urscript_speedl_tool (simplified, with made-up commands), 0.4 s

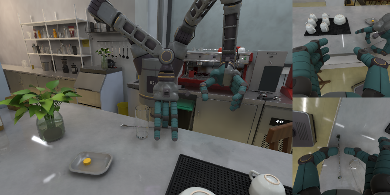R 97 387 661, -1 98 -18, -8 -18 -98, 19, tips 0 -26 208, 37 145 221, 0 22 211, -37 145 221. L 363 239 668, -43 50 -75, -87 0 50, 99, tips 0 65 232, 37 -62 235, 0 -63 235, -37 -63 235. Camera 1362, 0 33 94, 100 -1 0

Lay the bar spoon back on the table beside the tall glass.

right: speedl(in_tool([0.011, -0.006, -0.161, 0.00, 0.00, 0.00]), a=5)
right: rq_move(209)
right: set_thumb([0.000, -0.003, 0.000])
right: set_index([0.000, 0.030, -0.024])
right: set_middle([0.000, 0.007, 0.000])
right: set_ring([0.000, 0.030, -0.024])
left: speedl(in_tool([0.000, 0.000, 0.000, 0.00, 0.00, 0.00]), a=5)
left: rq_move(128)
left: set_thumb([0.000, 0.000, 0.000])
left: set_index([0.000, 0.000, 0.000])
left: set_middle([0.000, 0.000, 0.000])
left: set_ring([0.000, 0.000, 0.000])
